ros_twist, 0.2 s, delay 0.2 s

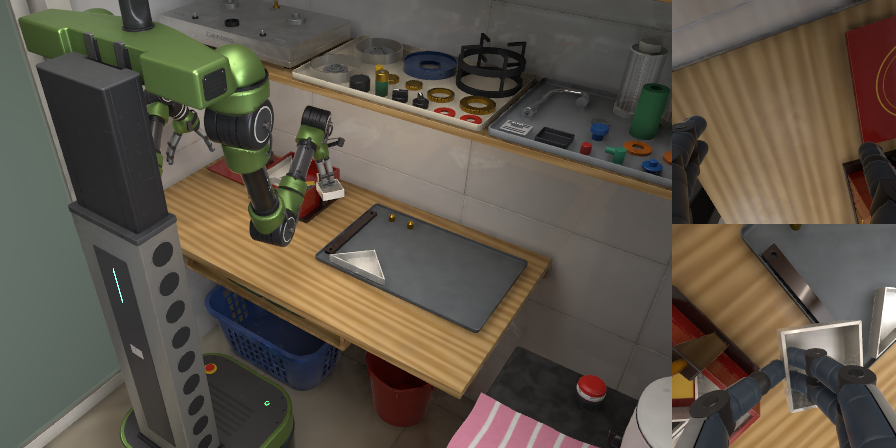R 524 -130 156, 1 -25 -97, -60 -78 19, 0, tips 0 -6 145, 12 8 146, -12 8 146. L 402 344 163, 0 0 -100, 91 -41 0, 126, tips 0 75 145, 12 -74 147, -12 -74 147. Base. Camera -796 -1097 1183, 66 47 -59, 57 -82 -1

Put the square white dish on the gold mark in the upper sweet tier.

right_twist: {linear: {x: 0.121, y: 0.224, z: -0.024}, angular: {x: 0.00, y: 0.02, z: -0.25}}
right_gripper: {position: 0.000}
right_thumb: {thumb_x: 0.000, thumb_y: 0.000, thumb_z: 0.000}
right_index: {index_x: 0.000, index_y: 0.000, index_z: 0.000}
right_middle: {middle_x: 0.000, middle_y: 0.000, middle_z: 0.000}
left_twist: {linear: {x: 0.000, y: 0.002, z: -0.001}, angular: {x: 0.00, y: 0.00, z: 0.00}}
left_gripper: {position: 0.126}
left_thumb: {thumb_x: 0.000, thumb_y: 0.000, thumb_z: 0.000}
left_index: {index_x: 0.000, index_y: 0.000, index_z: 0.000}
left_middle: {middle_x: 0.000, middle_y: 0.000, middle_z: 0.000}
cmd_vel: {linear: {x: 0.000, y: 0.000}, angular: {z: 0.00}}
